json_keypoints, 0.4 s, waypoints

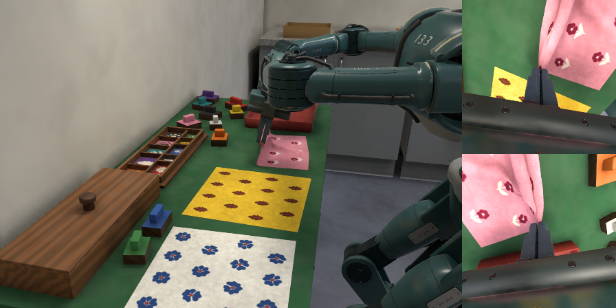R 476 -229 61, 21 3 -98, 97 13 21, 2. L 462 -44 71, 20 1 -98, -98 -9 -20, 2. Base. Camera 279 1020 490, 22 -89 -40, -97 -24 0
{"right": {"points": [451.0, -233.2, 178.4, 465.5, -230.6, 58.8, 486.7, -227.8, 63.4]}, "left": {"points": [438.0, -45.3, 188.1, 451.5, -44.5, 68.3, 472.8, -42.6, 72.7]}, "base": [0.0, 0.0, 0.000]}

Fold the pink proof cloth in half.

{"right": {"points": [428.4, -234.1, 168.2, 454.5, -229.5, 50.8, 473.4, -226.5, 56.8]}, "left": {"points": [400.0, -47.4, 180.5, 422.3, -46.6, 62.0, 446.7, -44.8, 69.3]}}
